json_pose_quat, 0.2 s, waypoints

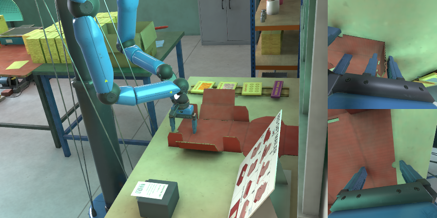R 325 1 16, -3 1 -100, -100 0 3, 94. L 312 126 50, 42 0 -91, 0 100 0, 30. Base. Camera 819 -1398 925, -34 82 -47, 94 32 -12
{"right": {"position": [0.325, 0.001, 0.016], "rotation": [0.009, 0.706, -0.708, -0.013], "gripper": 0.094}, "left": {"position": [0.312, 0.126, 0.050], "rotation": [0.216, 0.001, 0.976, 0.000], "gripper": 0.030}, "base": [0.000, 0.000, 0.000]}

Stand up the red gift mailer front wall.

{"right": {"position": [0.325, 0.001, 0.011], "rotation": [0.016, 0.706, -0.707, -0.021]}, "left": {"position": [0.313, 0.127, 0.049], "rotation": [0.215, 0.001, 0.977, -0.001], "gripper": 0.000}}
